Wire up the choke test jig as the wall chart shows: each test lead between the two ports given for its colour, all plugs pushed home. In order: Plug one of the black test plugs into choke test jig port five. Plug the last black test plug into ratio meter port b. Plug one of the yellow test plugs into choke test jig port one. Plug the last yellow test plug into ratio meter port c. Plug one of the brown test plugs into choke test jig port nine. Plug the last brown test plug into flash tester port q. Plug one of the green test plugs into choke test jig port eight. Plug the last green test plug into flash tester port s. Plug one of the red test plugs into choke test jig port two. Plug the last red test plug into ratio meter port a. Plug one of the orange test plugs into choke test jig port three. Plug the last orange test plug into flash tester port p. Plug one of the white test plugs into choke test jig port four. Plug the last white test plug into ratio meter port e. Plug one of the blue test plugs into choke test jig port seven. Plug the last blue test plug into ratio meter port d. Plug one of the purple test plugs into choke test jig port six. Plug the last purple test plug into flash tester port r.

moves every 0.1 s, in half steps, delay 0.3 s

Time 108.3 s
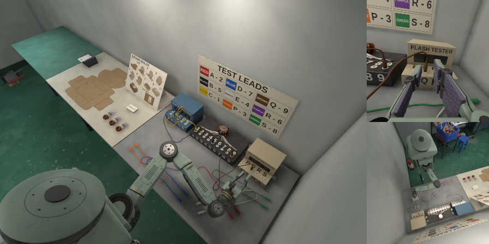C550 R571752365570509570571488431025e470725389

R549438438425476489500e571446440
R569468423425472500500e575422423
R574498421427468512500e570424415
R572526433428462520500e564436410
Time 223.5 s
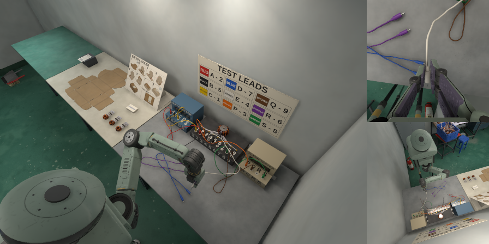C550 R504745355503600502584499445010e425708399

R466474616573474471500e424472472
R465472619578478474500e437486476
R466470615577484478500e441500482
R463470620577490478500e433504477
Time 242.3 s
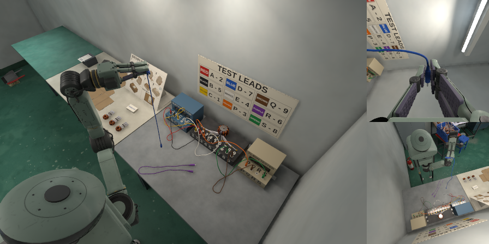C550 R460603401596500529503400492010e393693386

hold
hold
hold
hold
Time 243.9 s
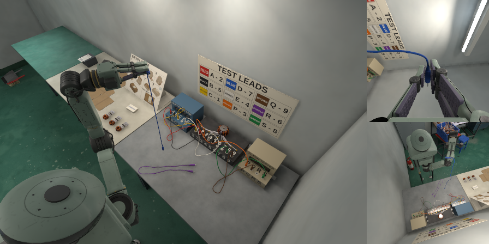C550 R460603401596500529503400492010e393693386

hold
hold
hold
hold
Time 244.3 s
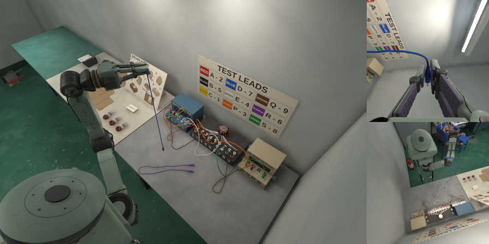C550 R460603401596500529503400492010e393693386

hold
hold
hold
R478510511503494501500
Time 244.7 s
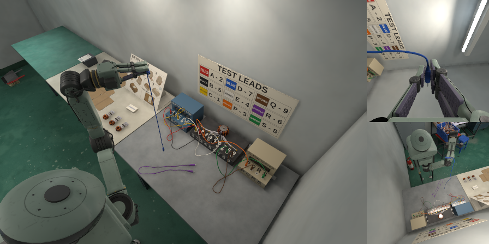C550 R460603401596500529503400492010e393693386

R453520527505484502500
R421532544510466503500
R405544554514450503500e420546482
R403560560516442507500e411558477
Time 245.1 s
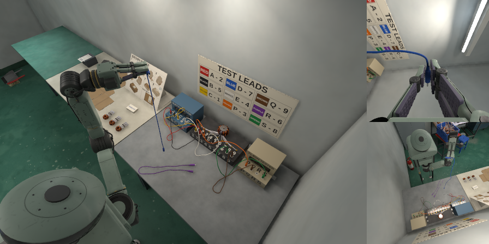C550 R460603401596500530503400491010e391694386

R424574558515448511500e425560480
R465594548516454519500
R510606537517460528500
R556600517520470533500
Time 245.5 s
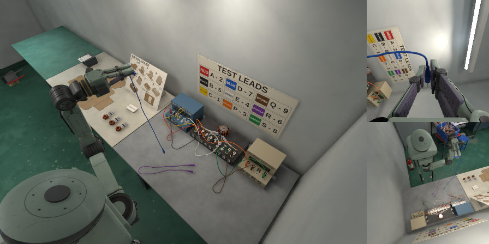C550 R442611411583498555508402484010e376703383

R584592501522476539500
R596586492524482538500e500504500
R597582490523488536500e503500503
R600580491522492534500e512494508
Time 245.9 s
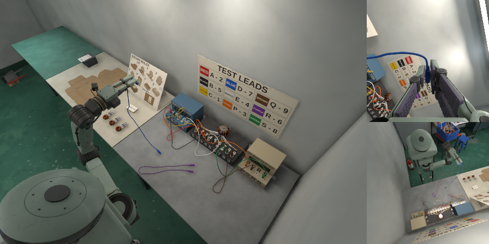C550 R440634420560500580532408476010e368716382

R600580491521496532500
R599582489521498532500
R600582491519500531500
R600580491517504528500
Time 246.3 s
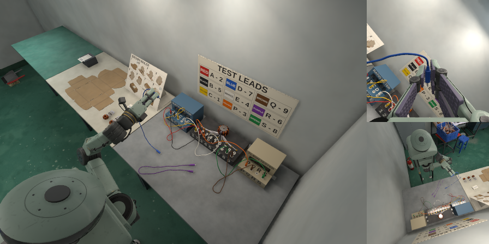C550 R461652419550500587558426466010e369716383

R601584490517506528500
R598584493515506526500
R598584493514508525500
R597584494513508523500
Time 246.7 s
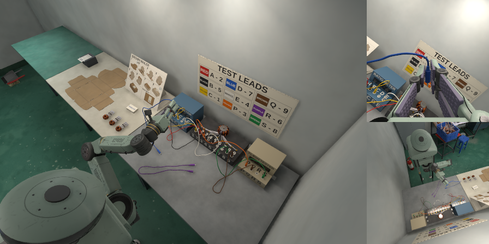C550 R480667417549498587572444458010e376714387

R599586495513510521500e561490523
R600586497510510520500
R595584497509510518500
R596588499511510517500
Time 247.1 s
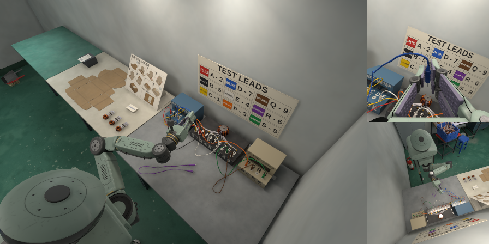C550 R503687415554498584579466448010e387711392

R592590498510510515500
R585594499510510513500
R581600498507510512500
R568610499507510512500
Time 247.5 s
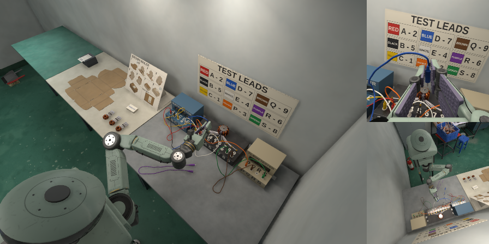C550 R525706415560498580578482441010e403711397

R551614499507508512500
R532616498506506510500
R516606498504506509500e517546506
R506582500e508536503
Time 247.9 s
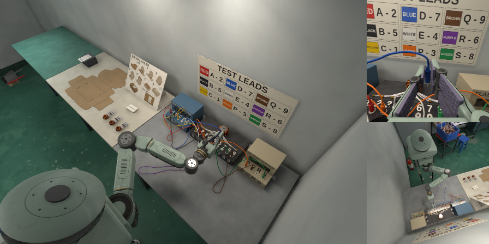C550 R542727414566499575575493434010e418719401

R502556499e505528502
R500528500e505516502
R500508500e504502500
hold
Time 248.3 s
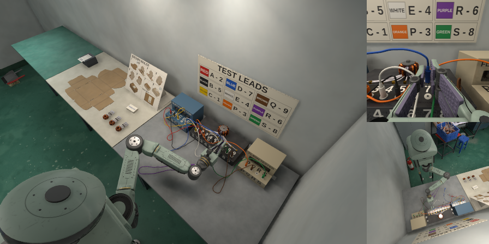C550 R546749414569500573573500431010e423729403

hold
hold
hold
hold
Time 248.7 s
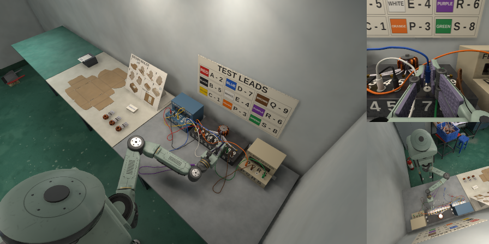C550 R546753413569501573573500431010e423731403

hold
R500502500
R500506500
R498508501
R500510500
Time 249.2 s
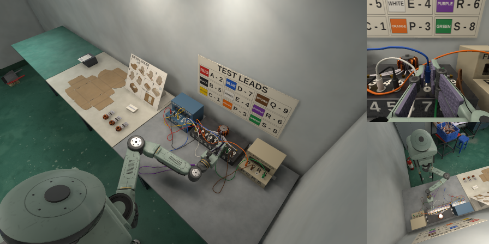C550 R546753414569501573573500431010e423731403

R500512500
R500512500
R500512500
R500514500
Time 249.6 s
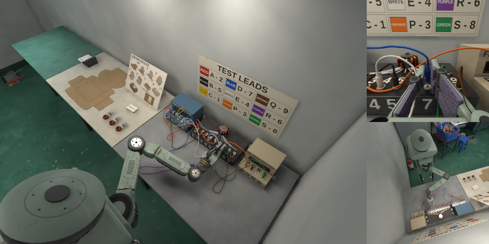C550 R546755414569501573573500431010e423732403

R500516500
R500518500
R500518500
R501522502
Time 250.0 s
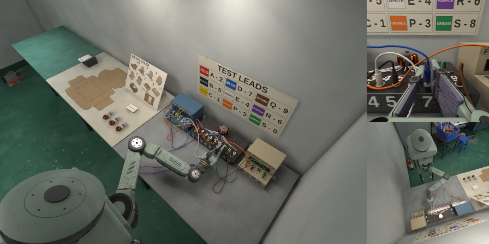C550 R546757414569500573573500431010e424733403

R501522502
R501524502
hold
hold
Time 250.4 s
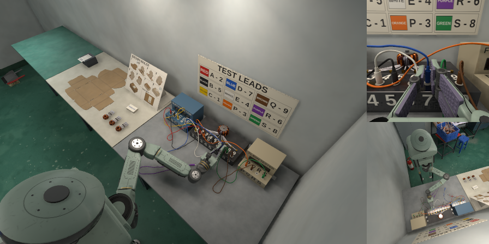C550 R546758414569499573573500431010e424735403

R500508500497500503510
R500500500497500503511
R500498500
hold
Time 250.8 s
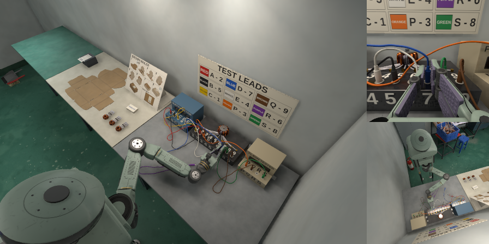C550 R546758414569499573573500431010e424735403

R500498500
hold
hold
R496498495
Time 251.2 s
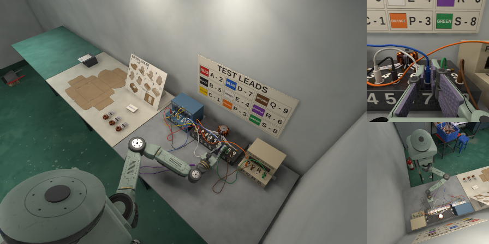C550 R546758414569500573573500431013e424735403

R478494476498500501500
R456486455495498504515
R434470431484498515500
R425460418472500526500
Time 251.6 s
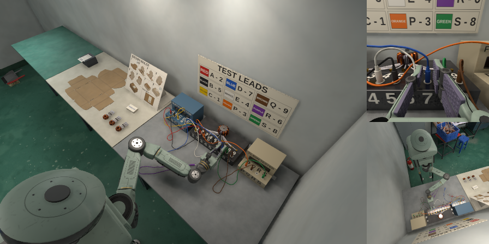C550 R545758413569501573573500431022e423734403

R431458428463500536500e457436489
R445464448457500543500e469440486
R455466462451498545500e482442486
R456464476449490544500
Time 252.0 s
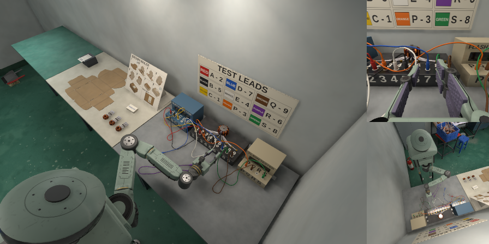C550 R531751398567520571573500431037e416727403

R453464490447484545500
R451472500444466539500
R446486510446446532500
R446496515449430524500e540468493
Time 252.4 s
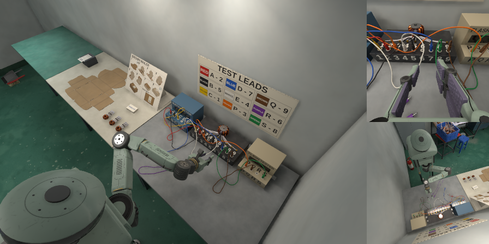C550 R522745392554558561575500434037e411715400

R448502516453422518500e530478495
R453502516457418511500e515482494
R459504516460418503500e496488495
R459502516464416497500e481494497
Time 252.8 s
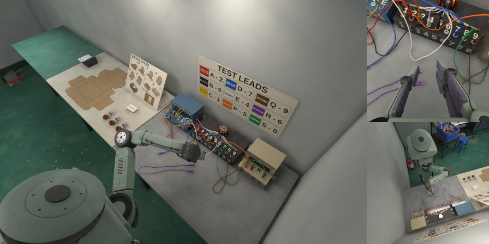C550 R510741394514590541596498471037e417707398

R461502515469414493500e470502499
R463504515475414491500e461506498
R463504515480412488500e449506496
R465502514487414490500e450498492
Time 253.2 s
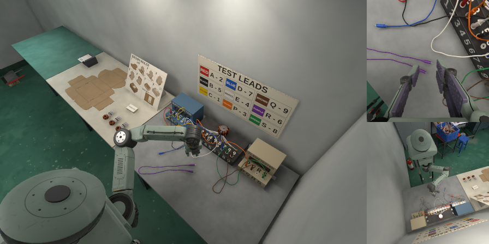C550 R501742397496599516595499532037e417705397

R465502514493410492500e450488487
R467504515496410495500e455482483
R465502516499410498500e460476479
R465502516500410500500e463474478
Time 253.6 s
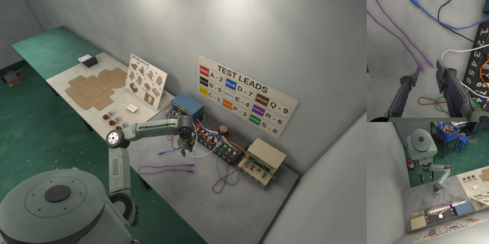C550 R493743400499600501555500583037e408705396

R467502515500410500500e468474478
R467502515500410500500e472498489
R467502515500410500500e473502491
R465504516500408500500e471494486
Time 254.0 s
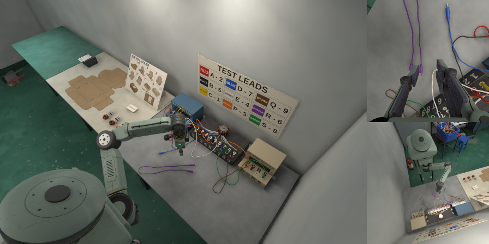C550 R485743403500600500490500600037e398701392

R467502515500410500500e473504491
R467502513500408500500
R465504516498408501500e473496485
R465502516498410501500e474502489
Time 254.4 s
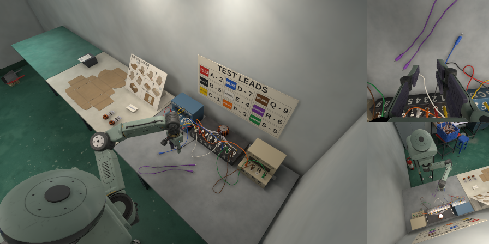C550 R478744407500600500430500572037e392699389

R465502516500408500500
R465504516500408500500e473500487
R465504516500410500500e474506489
R464504517500412500500
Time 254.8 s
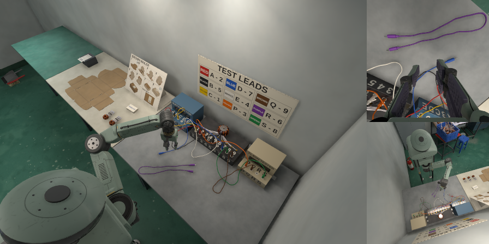C550 R472744409500600500402500521037e386700387

R462506517500410500500e473504485
R462508517500408500500e473506487
R462514517500408500500e474498482
R462524517500408500500e474512489
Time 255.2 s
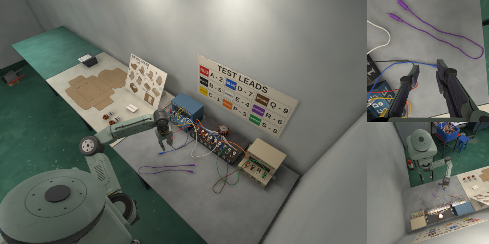C550 R463745413500600500415500447037e380700383

R465532514500410500500e475518491
R473542513498414501500e480506488
R482548509500418500500e489494487
R489548504500438500500
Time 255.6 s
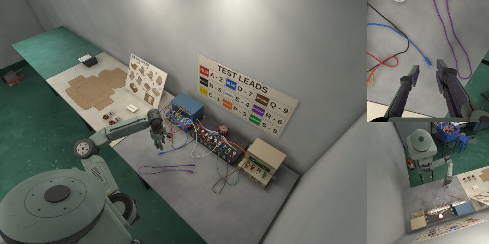C550 R455749417501600500467500406037e374701380

R496542500500462500500
R497526499500480500500
R500510500
hold
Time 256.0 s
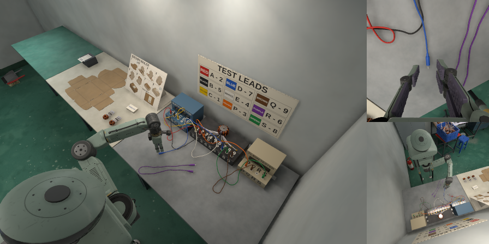C550 R452758418500600500516500401037e371702378

hold
R512524502500508500486
R523548504501512502500
R520556503501510502500e514520520
R510548503500506500500e507516512
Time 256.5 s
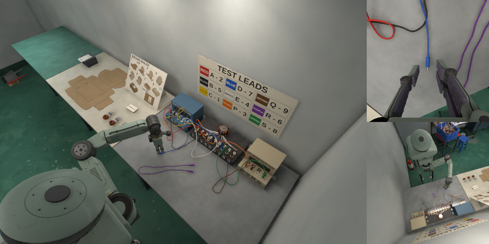C550 R451761418500600500524500403037e370703378

R503532501
R502520499500500500495
hold
hold
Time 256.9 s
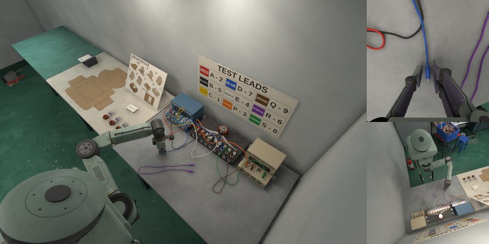C550 R455771419499600500518500402023e373707382

hold
R498500501500500500483
hold
hold
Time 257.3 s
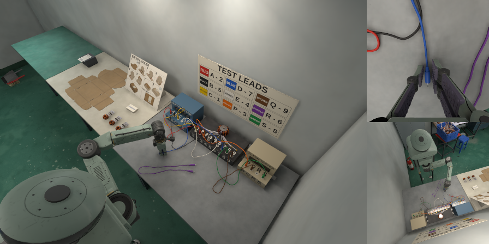C550 R455775419499600500518500402018e373708383

hold
hold
hold
hold
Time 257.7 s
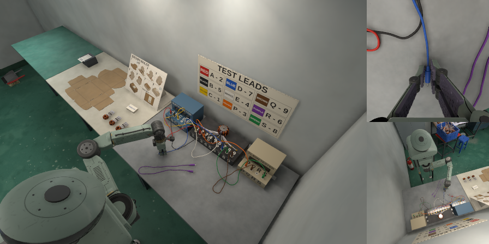C550 R455775419499600500518500402011e373708383

hold
R501478502505508496500
R501454502511520489500
R503436501523544482500
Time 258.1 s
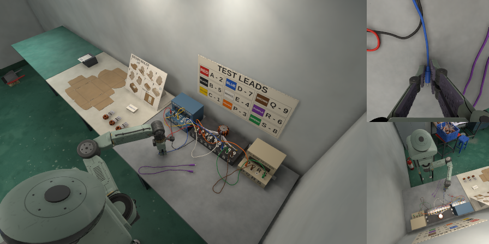C550 R455775419499600500518500402010e373708383

R503430501536564477500e435514450
R503428503548572479500e433520445
R501428504555574487500e438528447
R503430507559572496500e450528455
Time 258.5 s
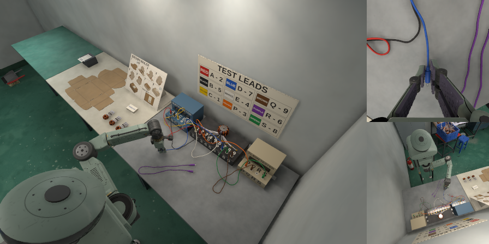C550 R455766419507599509501509400010e367708379

R507434512562566504500e462526463
R513436523563564514500e475516475
R517442532565560524500e487510488
R521454543564556533500e497500499
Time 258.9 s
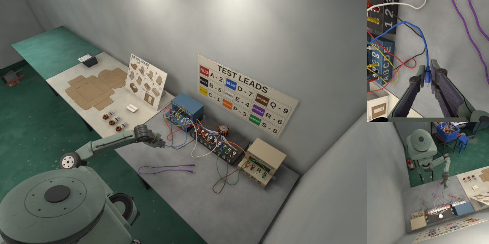C550 R456751420529589536454546424010e355713367

R524462551565552539500e507492506
R527474552561548547500e515478511
R528482554560546554500e522466513
R527488552558542559500e527460513
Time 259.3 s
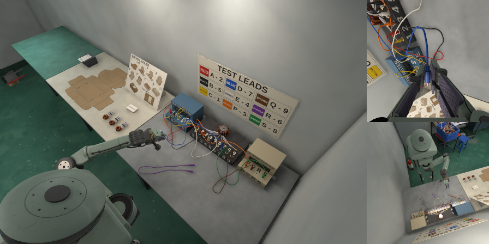C550 R459738427538571559421558480010e352715365

R524490551557538563500e528476521
R524490549556536566500e529492529
R523492547554532567500e528506534
R522492545553530569500e528506532
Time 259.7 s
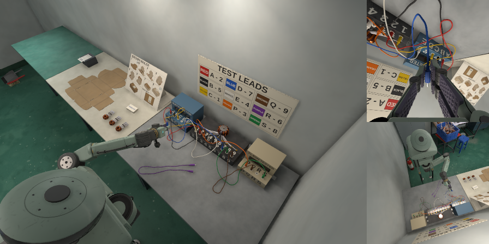C550 R465734438537556574407522529010e356708367

R521492543554528571500e528502528
R521490543553528574500e525506527
R520492539549524571500e521504522
R520494539551522570500e518504519
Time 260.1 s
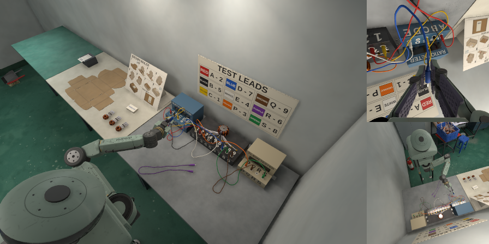C550 R470731448533541585422461549010e362708374

R520492539553524574500e517506517
R520494539553522574500e511504513
R519496538553522574500e511510513
R518500536550520573500e510502509
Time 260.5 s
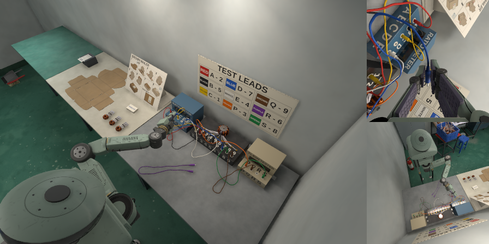C550 R474729457533523592466412534010e367708378

R518506536551520575500e507506508
R519514531553522574500e509500505
R515522528553522574500e504506505
R513528521551522575500e500512504
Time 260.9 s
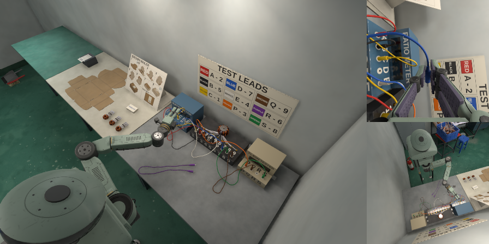C550 R479728466539507592522402498010e370709381

R508534516550522573500e497500499
R506536510550524573500e500488496
R504540505547524570500e500490496
R501556502536518554500e497514503
